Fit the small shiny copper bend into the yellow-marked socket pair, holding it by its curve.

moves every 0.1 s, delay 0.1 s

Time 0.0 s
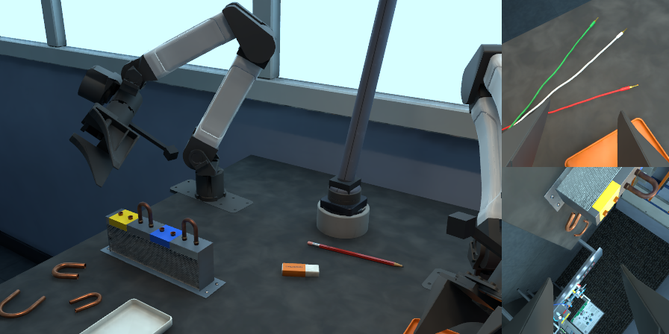C523 R430592474476534409564435459075 L556598367442567454469534589075

hold
R499500500501499500500
R498500499503498501497
R497501496505495502500
R497501493507492504496
R496501488510487506500
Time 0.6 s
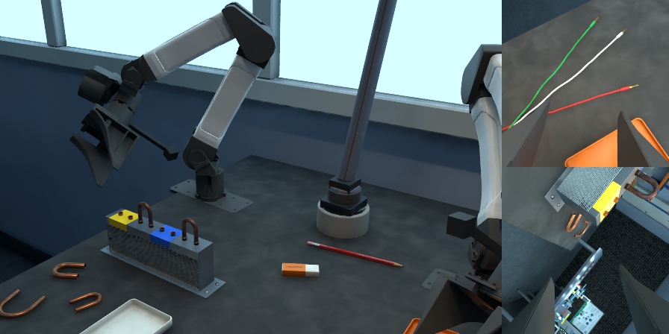C523 R430593474477535409564435459072 L556598367442567454469534589075

R496500482512482509494
R497501476515477510500
R498501470517472512494
R499501466518468514500
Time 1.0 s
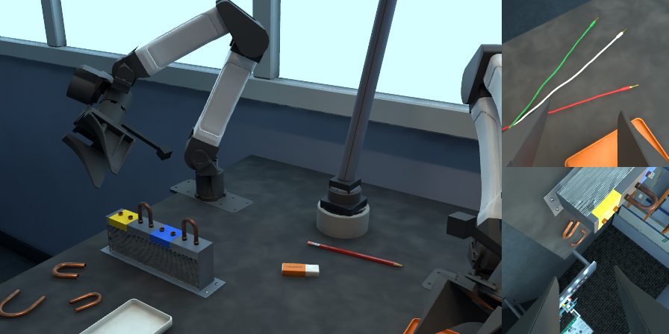C523 R430593469488540409572440464062 L556598367442567454469534589075

R499501462519465516494
R499502461520464518500
R499504460520463519493
R499505460520463520500
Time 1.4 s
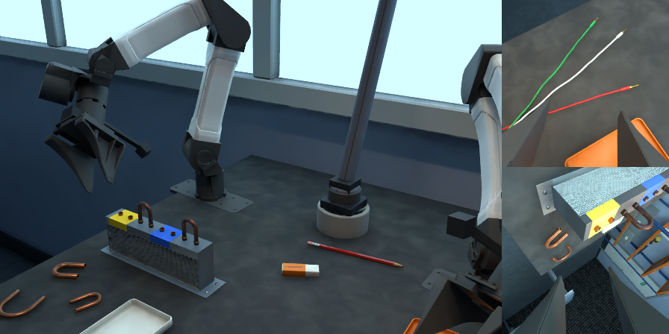C523 R430592458509551414587454482050 L556598367442567454469534589075

R498507460520463520494
R498509462520464521500
R499511463521463522494
R499514465520463523500
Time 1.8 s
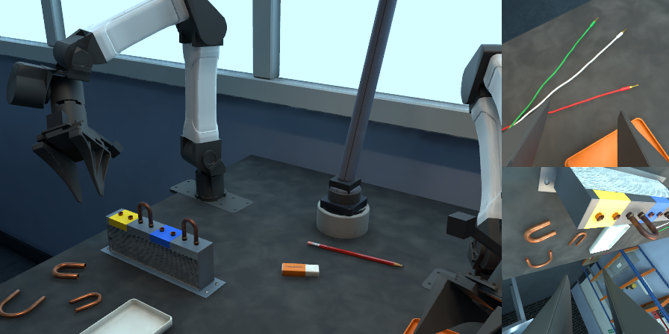C523 R430591445525565428595470507037 L556598367442567454469534589075

R499517467520463523494
R499520469520463524500
R499523471520463525495
R499524472520463525500
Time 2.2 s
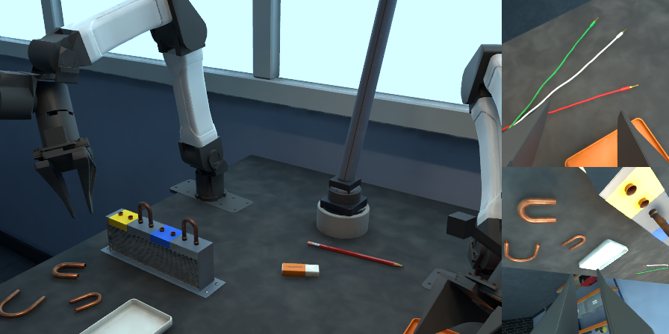C523 R431594433531579447593486534025 L556598367442567454469534589075

R498524471519463526494
R497524469519462526500
R496523468518462526495
R496523468517462526500
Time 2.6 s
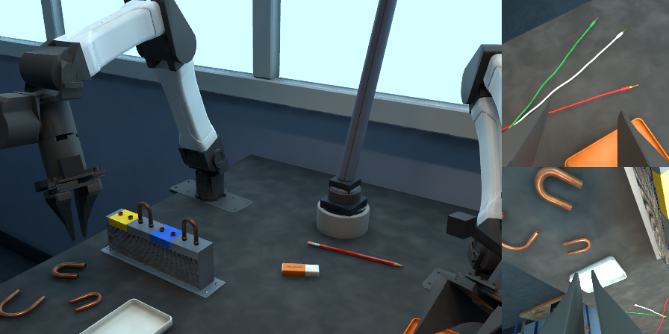C523 R432599423527590467580498560014 L556598367442567454469534589075

R496522468516463526500
R497520470515465524500
R498517471514468522500
R498515474512473519500
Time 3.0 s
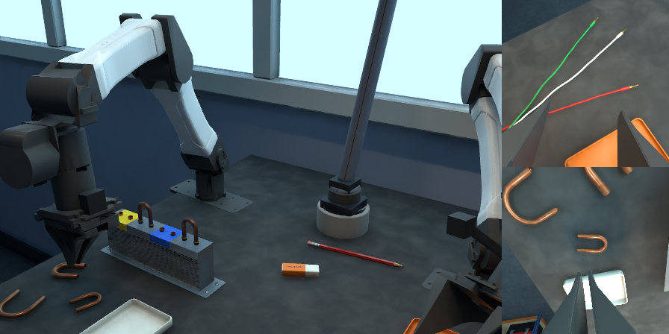C523 R433605412515598484558504582008 L556598367442567454469534589075

R499513479510477516503
R499511485508483512503
R499509490506488508495
hold
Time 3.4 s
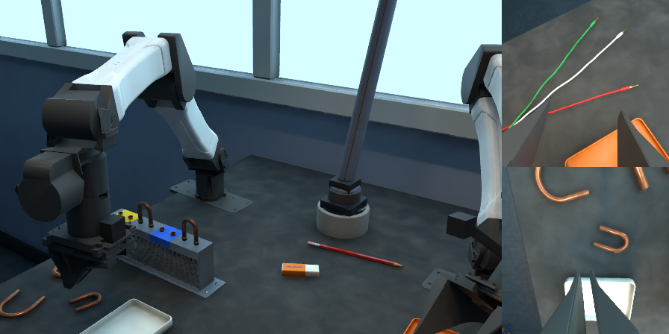C523 R434608405503600493538505592011 L556598367442567454469534589075

hold
hold
hold
hold
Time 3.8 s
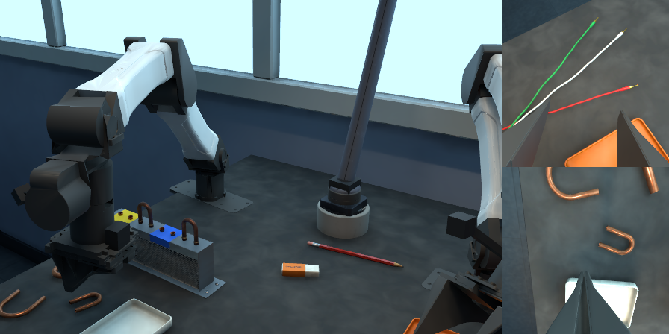C523 R434609403499600495533505594002 L556598367442567454469534589075

R499505499
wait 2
R500502499499498500500
R501500499497498498500
R503506499496498497500
R505513500496497495500
R507518501496497494500
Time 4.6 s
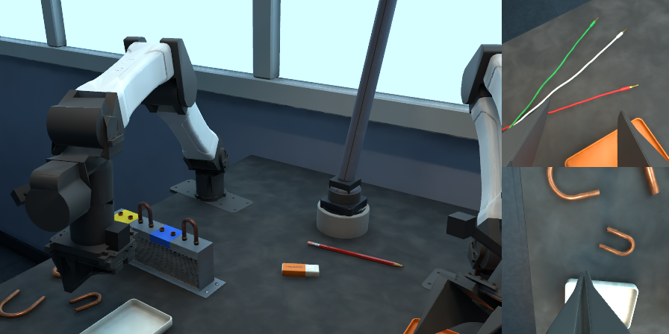C523 R434610404500600495533505594002 L556598367442567454469534589075

R507519501495496495500
R504518501495497495500
R501516502
R498512502495498498500
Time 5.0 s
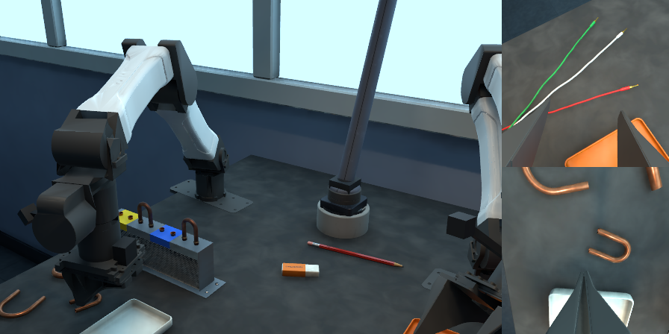C523 R436617406505600497531501595002 L556598367442567454469534589075

R494506503495498499500
R490500505495498501500
R485495507
R481495512497499502500
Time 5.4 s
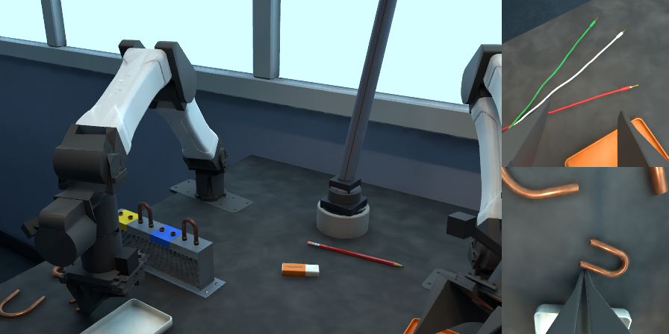C523 R436623408507600498530500595002 L556598367442567454469534589075

R478495516498499503500
R479495519
R482495520
R486494521501500502500
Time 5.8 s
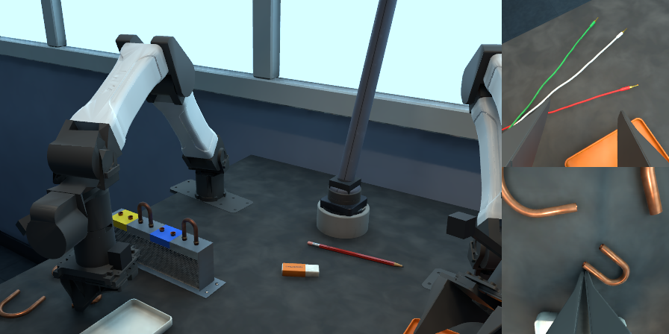C523 R433623411507600496530502596002 L556598367442567454469534589075

R490491518502500502505
R492484510501501504500
R494477502500502507509
R497477504502503512500
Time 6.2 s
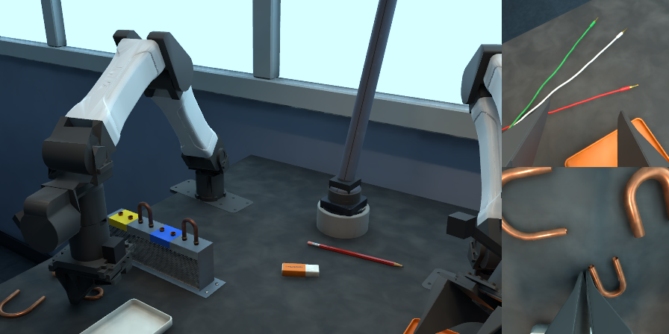C523 R430623415506600497530501595004 L556598367442567454469534589075

R499478508504504516513
R501479508505505522500
R504483508506505526513
R507495513509505528500
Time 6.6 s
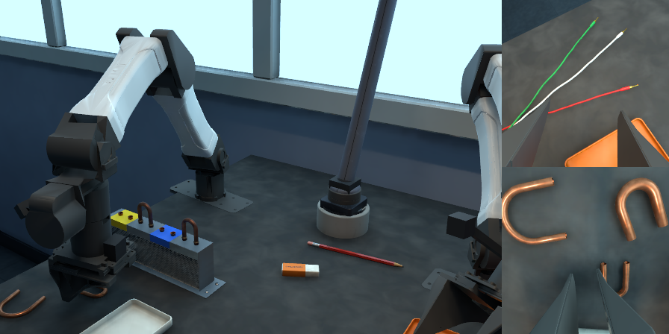C523 R430620416498600500531501595026 L556598367442567454469534589075

R508506516512504528508
R507508516511504526500
R505507515510503523500
R503507513509502518500
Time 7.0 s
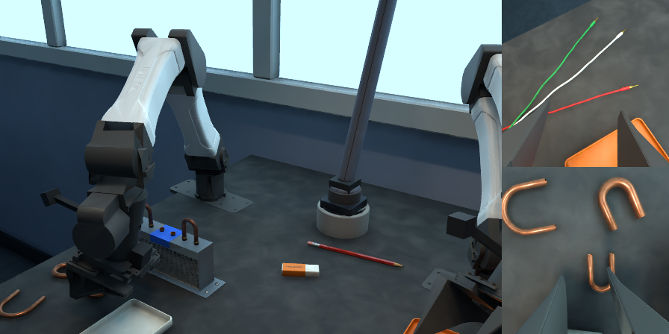C523 R434619419478597509532499595047 L556598367442567454469534589075

R502508511
R500508509506501508500
R499507508505501505503
hold
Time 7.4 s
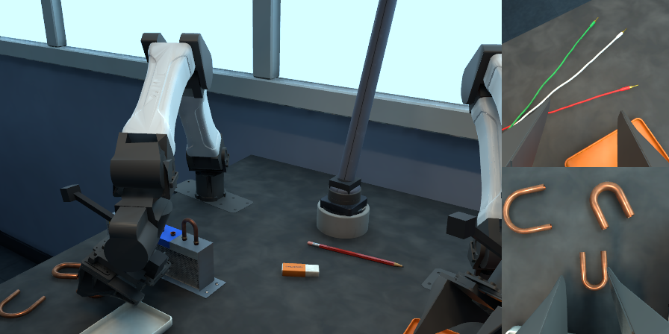C523 R435620421466593513533498594047 L556598367442567454469534589075

hold
hold
hold
R501506503503502501500
R502506501502504502500
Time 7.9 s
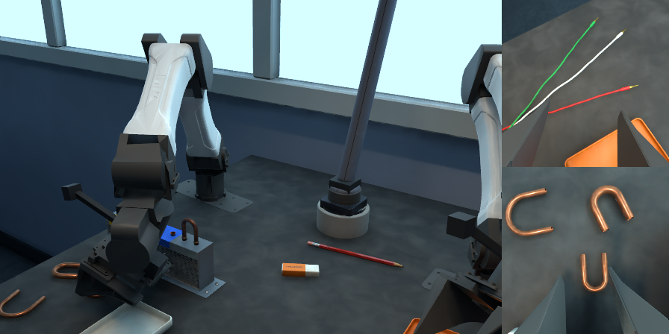C523 R435619421465592514533499594050 L556598367442567454469534589075

R503507502502507502500
R504508503502510503500
R505508502501511503500
R505510503501510503500
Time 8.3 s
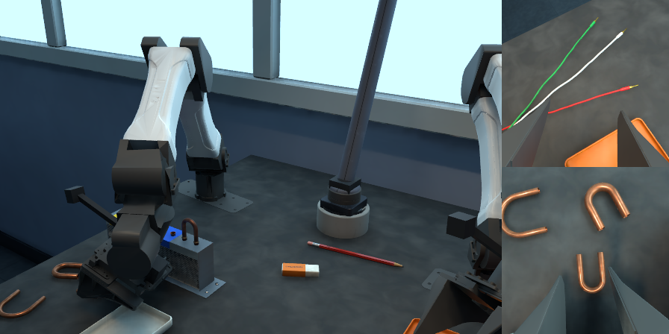C523 R436621422465592516537498593050 L556598367442567454469534589075

R505514506502508503500
R504518508
R503517508503504502500
R502516507503502502495
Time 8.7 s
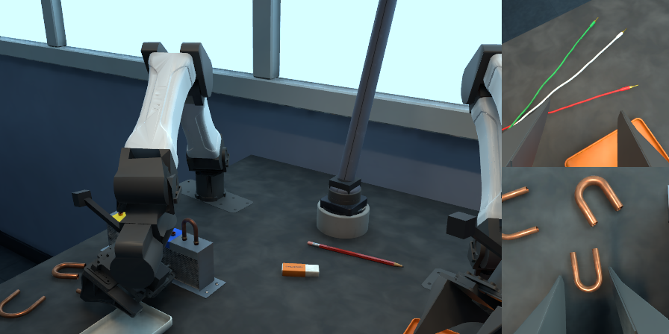C523 R437623422465592518543498590050 L556598367442567454469534589075

hold
R501514507
R501514506
hold
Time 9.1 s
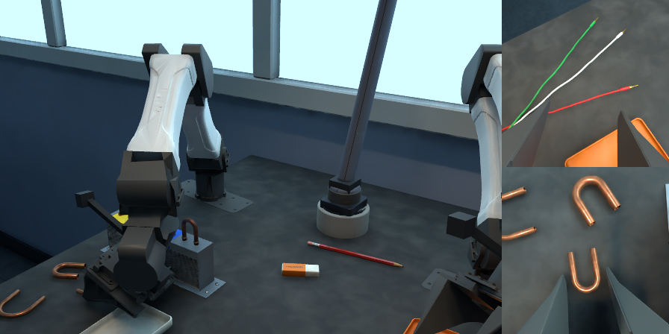C523 R437623423464591519544499590045 L556598367442567454469534589075

hold
R502514506503501499495
hold
R501514505
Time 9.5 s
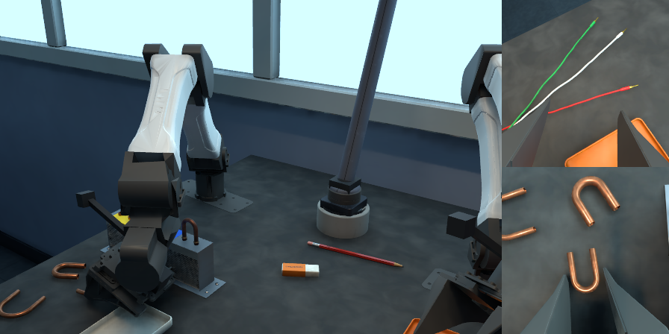C523 R437623423463591519544499590039 L556598367442567454469534589075

R501515505503501499483
hold
hold
R501514504502501499500
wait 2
R501501500500501500500
R501488497498501500500
R500481498497502499500
R499475499496504499500
